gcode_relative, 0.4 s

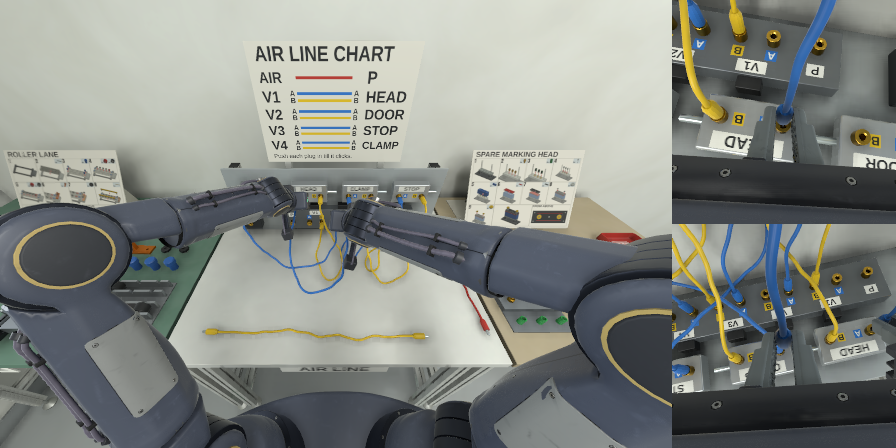R 513 -37 214, 75 9 -66, 0 99 15, 14. L 622 121 193, 75 -6 -66, 1 100 -8, 14. Base. Camera 56 -1 626, 74 -1 -67, -1 -100 0

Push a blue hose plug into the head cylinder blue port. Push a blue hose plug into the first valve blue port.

T1 G91 G1 X-0.4 Y0.0 Z0.2 A0.0 B0.0 C0.0 S0.0
T2 G91 G1 X25.2 Y0.8 Z1.7 A0.0 B0.5 C0.0 S0.0
